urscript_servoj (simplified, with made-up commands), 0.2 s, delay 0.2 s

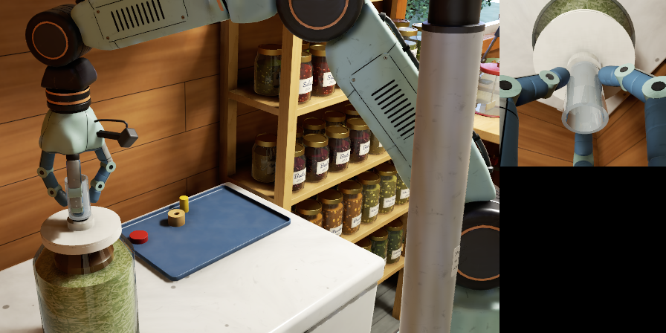R joints -36 28 76 -3 72 -53, 458 331 1137, 1 1 -100, 0 100 1, 30, tips 0 -22 145, 21 13 146, -19 12 145. Torso joints 312. Base. Camera -279 697 1562, 64 -64 -42, -70 -72 3
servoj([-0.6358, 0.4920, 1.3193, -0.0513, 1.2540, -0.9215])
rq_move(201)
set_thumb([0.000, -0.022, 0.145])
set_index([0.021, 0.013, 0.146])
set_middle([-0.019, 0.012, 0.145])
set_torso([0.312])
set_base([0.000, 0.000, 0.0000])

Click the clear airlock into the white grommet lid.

servoj([-0.6400, 0.4692, 1.2177, -0.0511, 1.3783, -0.9230])
rq_move(196)
set_thumb([0.000, -0.024, 0.145])
set_index([0.022, 0.013, 0.146])
set_middle([-0.020, 0.012, 0.145])
